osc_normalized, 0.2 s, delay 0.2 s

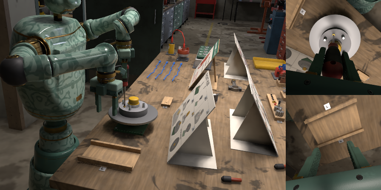R 428 -325 211, 1 0 -100, 99 -16 1, 56. L 415 -76 272, 3 1 -100, -39 92 0, 33. Base. Camera 780 -1226 684, -22 90 -39, 97 25 4

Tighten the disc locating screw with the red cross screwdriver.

[0.000, 0.000, 0.000, 0.000, 0.000, 0.000, -0.01, -0.002, 0.008, 0.000, 0.002, 0.003, -0.473, 0.57, 0.000, 0.000, 0.000]
